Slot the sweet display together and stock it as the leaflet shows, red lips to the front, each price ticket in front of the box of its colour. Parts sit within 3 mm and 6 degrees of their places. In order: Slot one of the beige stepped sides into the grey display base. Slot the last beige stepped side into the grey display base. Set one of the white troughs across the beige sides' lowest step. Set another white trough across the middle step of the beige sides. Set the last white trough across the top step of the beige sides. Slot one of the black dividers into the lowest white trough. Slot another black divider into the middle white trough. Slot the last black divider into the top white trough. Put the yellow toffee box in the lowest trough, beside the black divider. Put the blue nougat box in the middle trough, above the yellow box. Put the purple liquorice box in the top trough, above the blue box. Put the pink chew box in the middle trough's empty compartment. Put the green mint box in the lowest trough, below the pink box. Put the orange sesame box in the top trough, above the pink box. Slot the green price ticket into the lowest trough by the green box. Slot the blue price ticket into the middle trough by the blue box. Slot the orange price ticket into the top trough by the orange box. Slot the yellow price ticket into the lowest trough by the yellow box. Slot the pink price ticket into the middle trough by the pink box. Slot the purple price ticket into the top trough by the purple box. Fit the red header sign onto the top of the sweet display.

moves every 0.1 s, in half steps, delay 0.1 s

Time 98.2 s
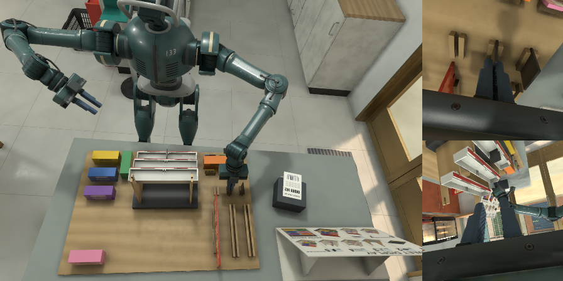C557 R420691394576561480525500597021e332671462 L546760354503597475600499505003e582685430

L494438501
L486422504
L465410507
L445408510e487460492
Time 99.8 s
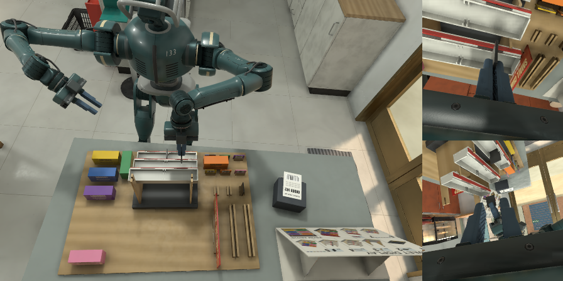C557 R420691394576562480525500597021e332672462 L492710364502597474600499505003e556659415

L443558510
L478566503
L498560500
L502546500
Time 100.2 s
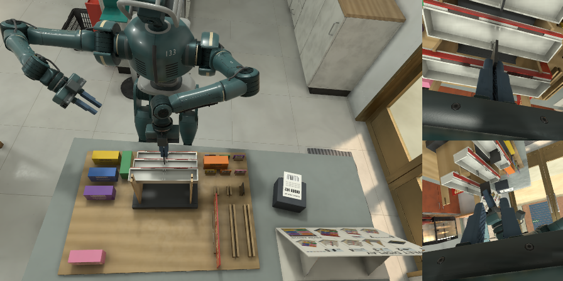C557 R419691394576561480525500597021e332672462 L479721366502597475600499505003e547661409

L500524500
hold
L500500500
hold
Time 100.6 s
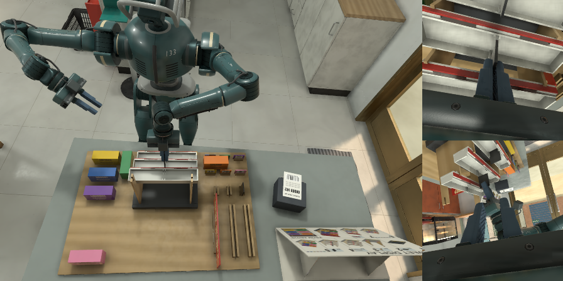C557 R420691394576561480525500597021e332672462 L479727366502597475600500505003e547664408

hold
L500502500
L500504500
L500508500
L500508500
L500508500
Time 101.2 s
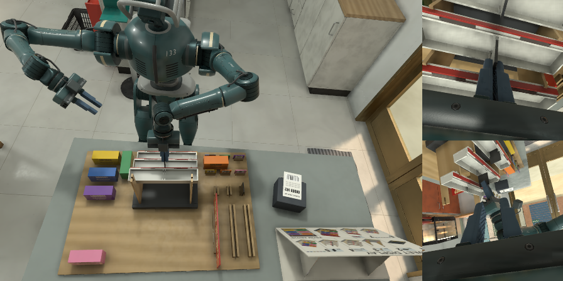C557 R420691394576561480525500597021e332672462 L479728366502597475600500505003e547664408

L502508498
L502512498
L500516500
L500520500
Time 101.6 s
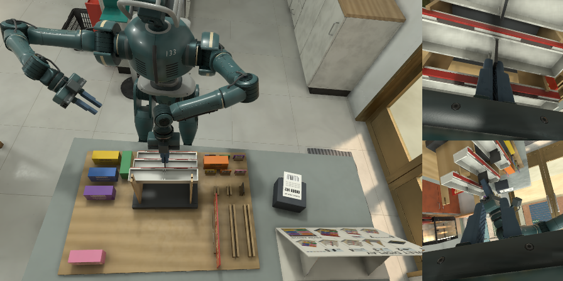C557 R420691394576561480525500597021e332672462 L480730366501597475600500505003e547665408

L500522500
L500518500
L500510500500502500500
hold
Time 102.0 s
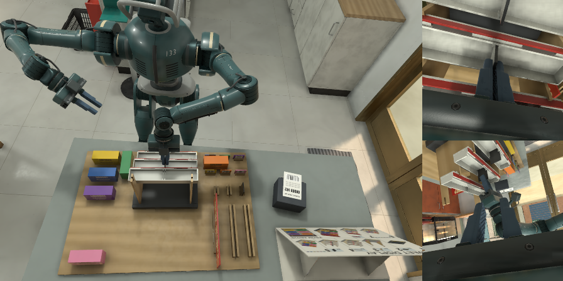C557 R420691394576561480525500597021e332672462 L479734366501597475600500505003e547667407

hold
hold
L500502500502500500513
hold
L500502500
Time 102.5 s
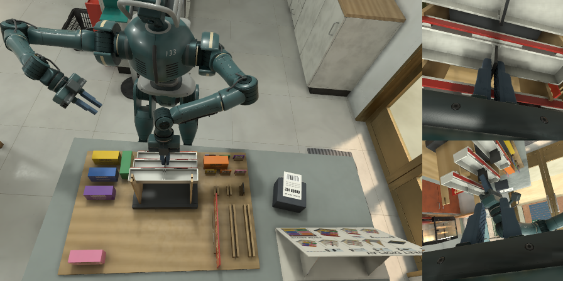C557 R420691394576561480525500597021e332672462 L479734366501597475600500504011e547667407

hold
L500488500
L500466500
L504440499
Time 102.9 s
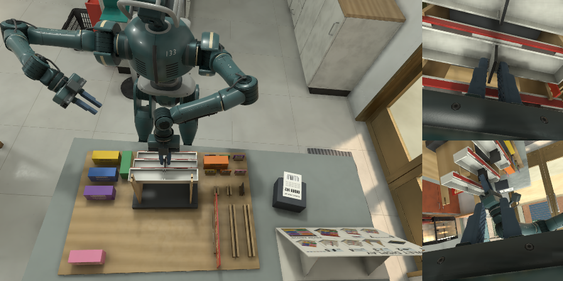C557 R420691394576561480525500597021e332672462 L479733366501597475600500504016e547667407

L508422499e507462517
L530426496
L568450492
L599478488500498500504
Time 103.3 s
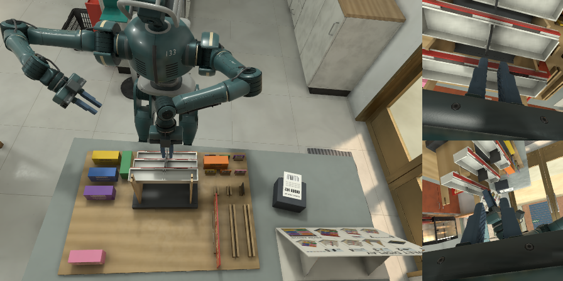C557 R419691394576561480525500597021e332672462 L484718365501597475600500504016e549661410

L611494484
L609502484
L607506485e567516545
L605518487e561518546
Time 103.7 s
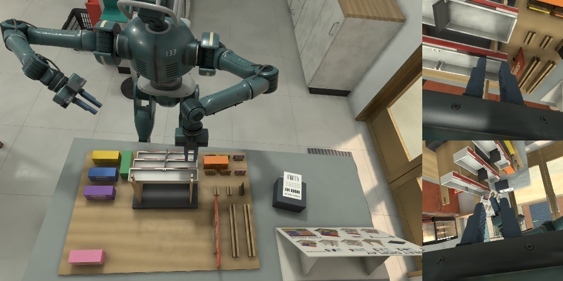C557 R420691394576561480525500597021e332672462 L506717362501597475600500505020e565664418

L601534487
L593552487498498498500
L587562487
L583570488
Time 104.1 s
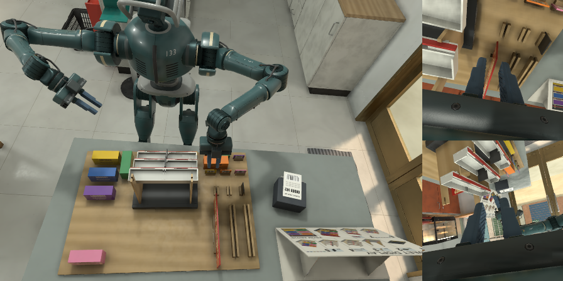C557 R420691394576561480525500597021e332672462 L527725360502597474600500505020e577670427

L583572488
L583570488
L581568488
L575562489e517520522
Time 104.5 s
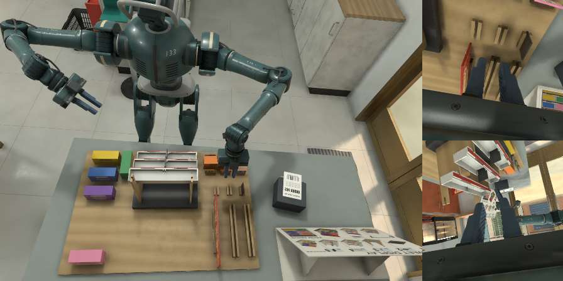C557 R420691394576561480525500597021e332672462 L545740357502597475600500505020e583678433

L565554491
L554544494
L542534496
L528522496
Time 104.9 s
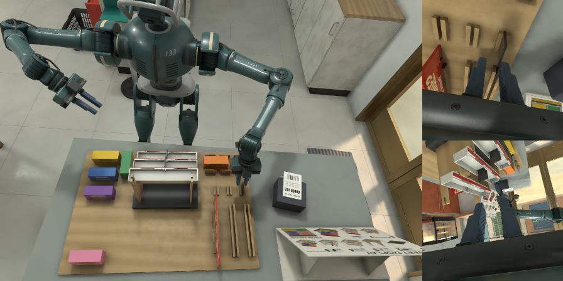C557 R420691394576561480525500597021e332672462 L558751356502597475600499505020e586682437

L512510496
L502502500
hold
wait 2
L500508500
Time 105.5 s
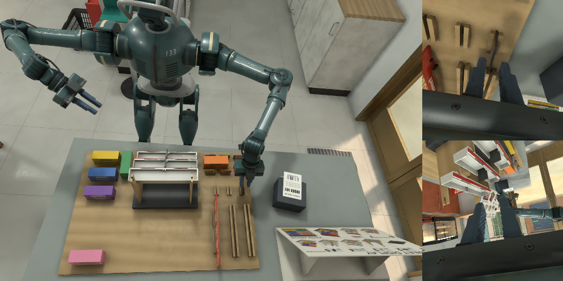C557 R420691394576561480525500597021e332672462 L560753355502597474600499506020e587683437

L500518498
L500532498
L498536498
L500530500
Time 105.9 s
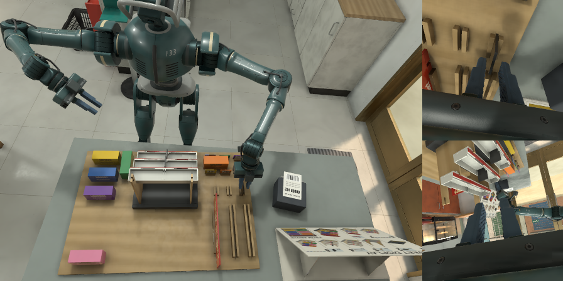C557 R420691394576561480525500597021e332672462 L560757355502597475600499505020e586684436

L500516500
hold
L500502500
hold
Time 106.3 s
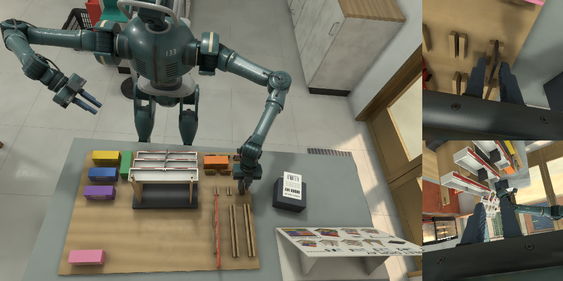C557 R420691394576561480525500597021e332672462 L560761355502597474600499505020e586686436

L500500500500498500480
hold
hold
hold
hold
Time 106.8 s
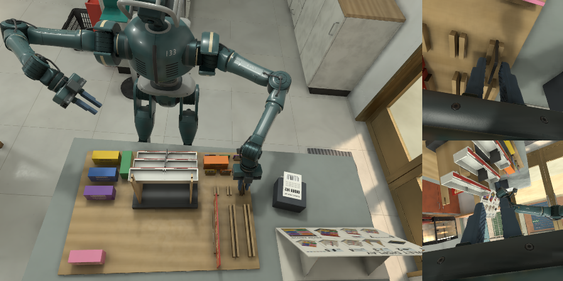C557 R420691394576561480525500597021e332672462 L560761355502597474600499506020e586686436

hold
hold
hold
hold
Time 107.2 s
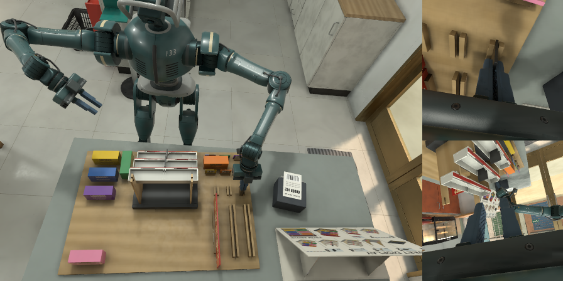C557 R420691394576561480525500597021e332672462 L560761355502597474600499506003e586686436

hold
L500482500
L500460500
L494436501
L484420500
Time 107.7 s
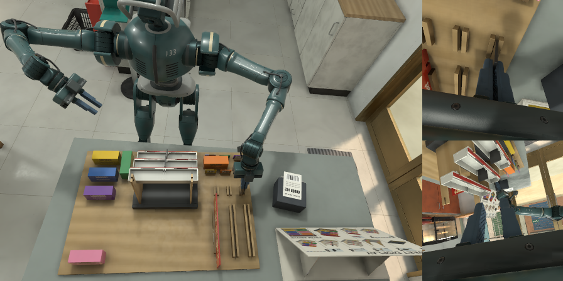C557 R420691394576561480525500597021e332672462 L560755355502597474600499507003e586685436

L461410498500502500500e493464497
L441408496
L425410497
L421414495
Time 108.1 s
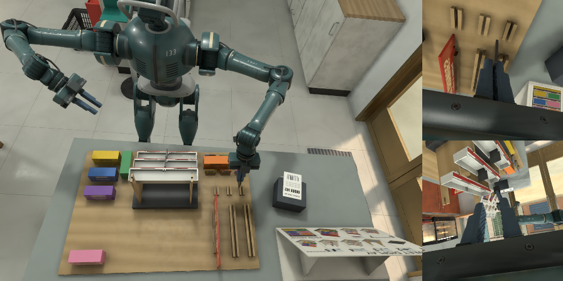C557 R420691394576561480525500597021e332672462 L551736355502597474600499506003e585678436

L419416496
L418416494
L416416494
L416418494
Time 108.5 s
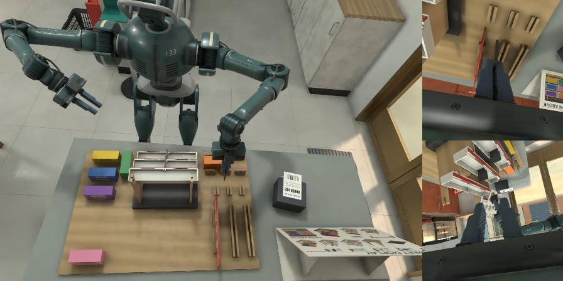C557 R420691394576561480525500597021e332672462 L534718353502597474600499506003e578670429

L417416496e445450468
L417418496e441448472
L414424494
L412438495
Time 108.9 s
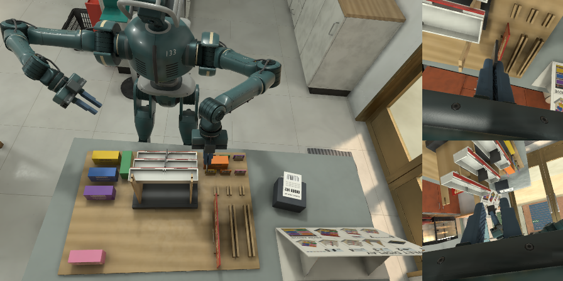C557 R420691394576561480525500597021e332672462 L516701352502597474600499506003e567660422

L404474494
L398516493
L400546492
L408558493
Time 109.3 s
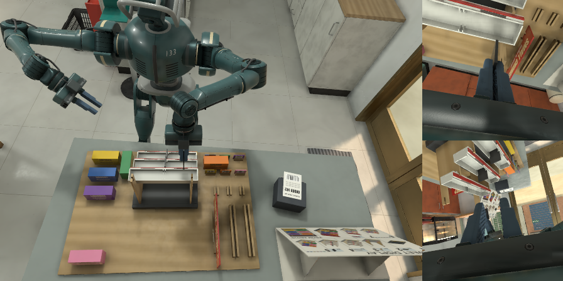C557 R420691394576562480525500597021e332672462 L495698351503597474600499506003e552656414

L424562495e452514475
L443558496
L467548499
L488540500
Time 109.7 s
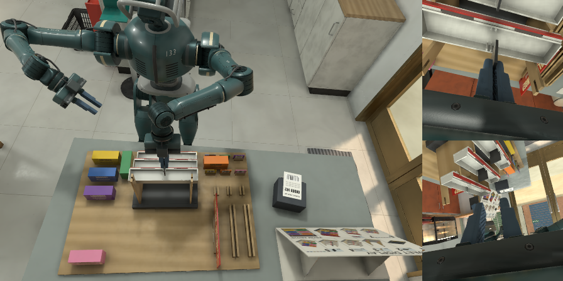C557 R420691394576561480525500597021e332672462 L481710350503596474600499506003e541659408

L498524500
hold
hold
hold
L502502498
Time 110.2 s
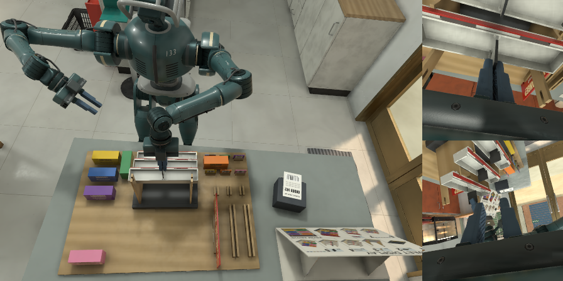C557 R420691394576561480525500597021e332672462 L480714350502596474600499506003e540661407

L502504498498502500500
L500506498
L500508500
L500508500
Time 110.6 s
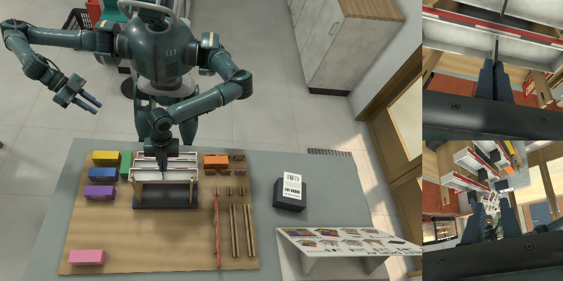C557 R420691394576561480525500597021e332672462 L480715349502596473600500505003e541661407

L500510500
L500512500
L500516500
L500518500
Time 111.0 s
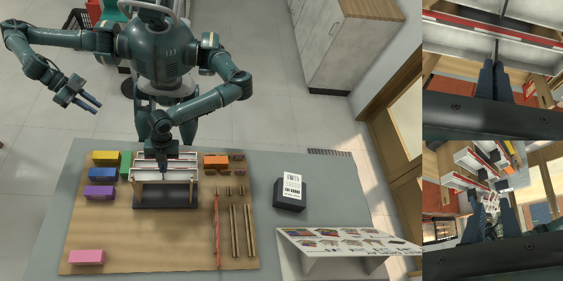C557 R420691394576561480525500597021e332672462 L480718349502596473600499505003e541662407

L500522500
L500518500
L500510500
hold
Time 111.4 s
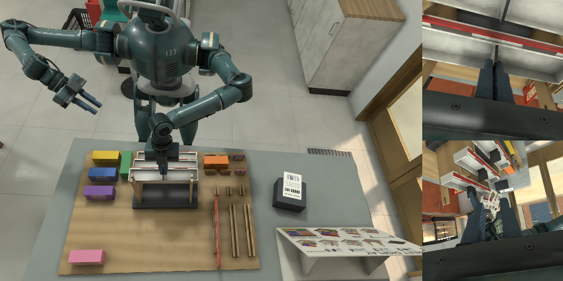C557 R420691394576561480525500597021e332672462 L480721349502596473600499505003e541664406

hold
R500504498493492507530 L500502500500500500513
R499508496482484513500 L500498500
R499514496475476520500 L502480500
R497522496469470525500 L500456502
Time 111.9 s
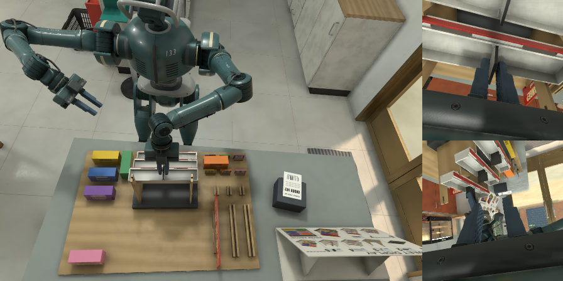C557 R419692394575564481519507598033e333671461 L480722349502596473600499505016e541664406

R497528494466464527500 L503436508502500500500
R497530492464462529500 L507428521504500501500
R497530492466460529500 L517432548506500501500
R497530494468458529500 L527446577510500501500e541466532
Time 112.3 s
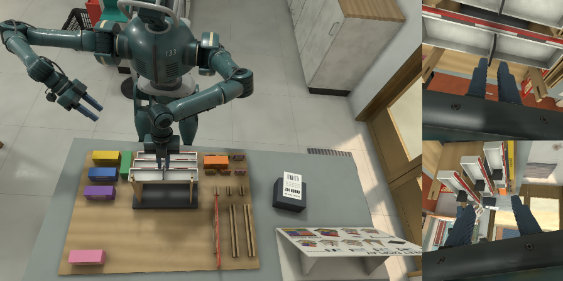C557 R419697393566573481492532594051e334669458 L481710351502597474600500505016e542659408

R497530494470456529500 L532458594512500500500e552470537
R497530494470456531500 L534468598512500500500e554478539
R497530494472454530500 L535474600512500500500
R497530494474452528500e513486480 L535476600514500500500
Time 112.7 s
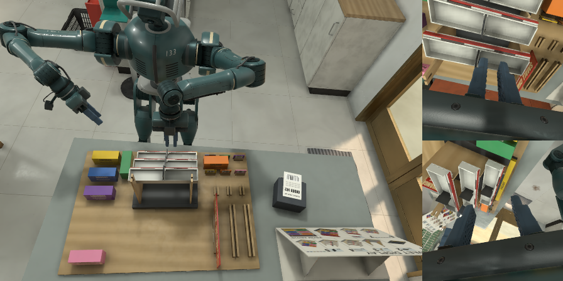C557 R418703391555582483455546577051e336668453 L487700369501598481600500505016e552653416

R495528493476452528500 L535480602514500500500
R495528493478452527500 L537486602514500500500
R495530495480450527500 L537488600514500500500
R495530495480450527500 L534490596514500500500e544498540
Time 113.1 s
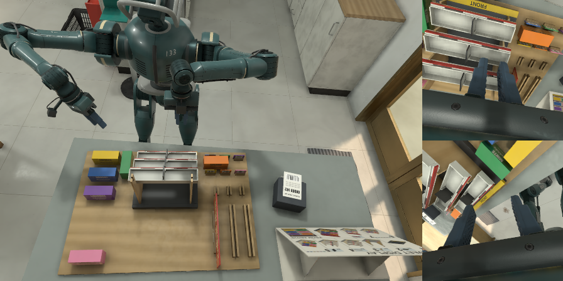C557 R417710390543589485424545547051e339665449 L494696390500599489600500505016e563652424

R497530492482448527500 L529492587512500500500e538498539
R497530494486448526500 L525494575510500501500e531502532
R495534493488448526500 L520498558508500501500e524506523
R495538495488446526500 L514500542508500501500e519504517
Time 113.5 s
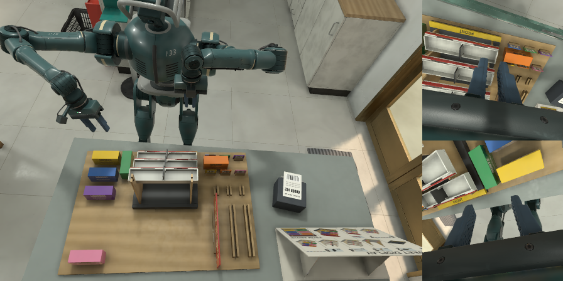C557 R416716389531594487406532508051e342664443 L501694409500600497600500505016e571652431

R495540495490446526500 L507502523
R495540495492446525500
R495540493496446525500
R495538495498444525500 L500500500
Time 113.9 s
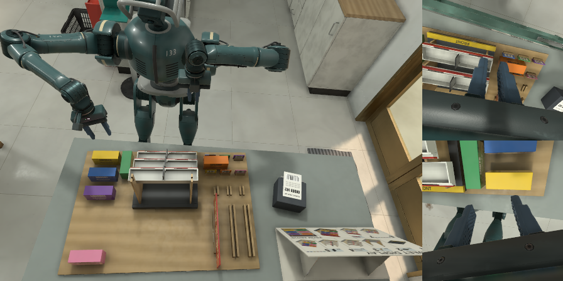C557 R415724387517598490406513469051e346664437 L502694414499600500600501505016e574653434

R495538495497444523500e526498472
R497538494499444522500
R497538494501444522500
R495538495503444524500
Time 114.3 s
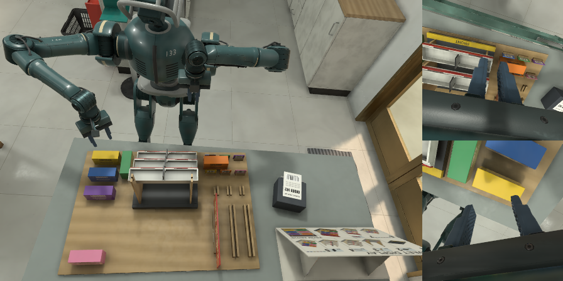C557 R414732386503600492425497433051e352664431 L502694414499600501600501505016e574653434

R495540495505444523500
R495538493509444521500
R495538495511444521500
R495536495511446521500e534504471
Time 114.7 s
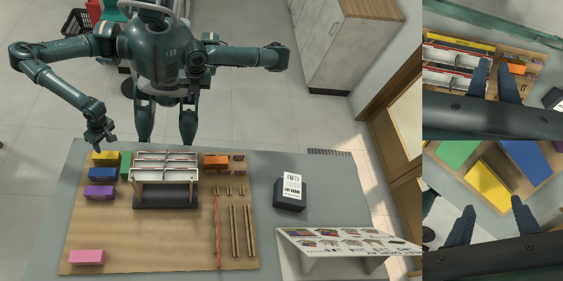C557 R413740385489599495460491409051e358666424 L502694414499600501600501505016e574653434

R497532494511452519500
R497528494510460515500
R497526496510468511500
R498522498507476509500
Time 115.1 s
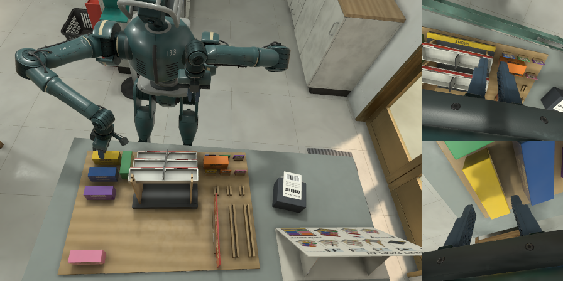C557 R413747384478597498495496400051e364668419 L502694414499600501600501505016e574653434

R498514500
R500504500500496502500
hold
hold
R500508502
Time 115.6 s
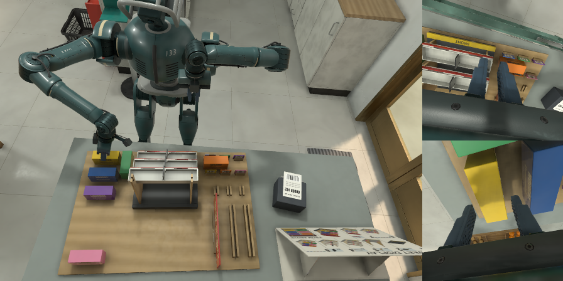C557 R412750383474596498506500400051e366669417 L502694414499600501600501505016e574653434

R500520502502502500500
R498532502
R500538500
R500532500
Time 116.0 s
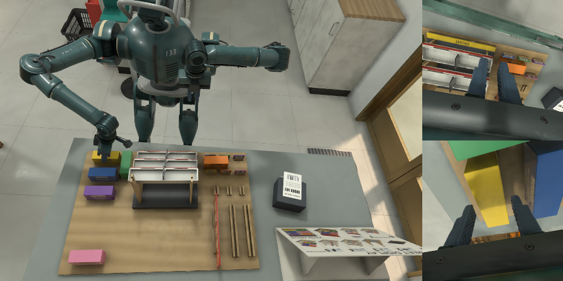C557 R412754384474596499505501400051e366671416 L502694414499600501600501505016e574653434

R500520500
R500508500
hold
hold
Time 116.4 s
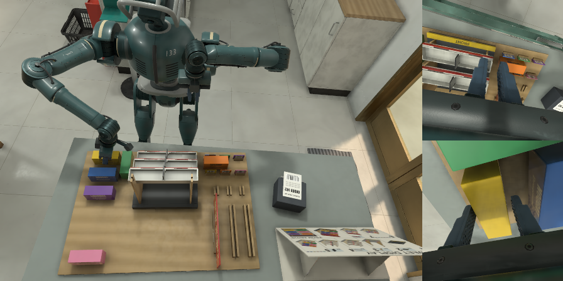C557 R412759384474596499505501400051e367674415 L502694414499600501600501505016e574653434

R500500500500500500460
R500500500500500500460
R500500500500500500460
R500500500500500500460
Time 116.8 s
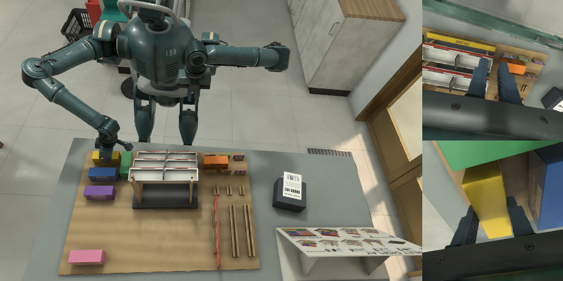C557 R412759384474596499505501400039e367674415 L502694414499600501600501505016e574653434

hold
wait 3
R500484500
R502464500
R506442499
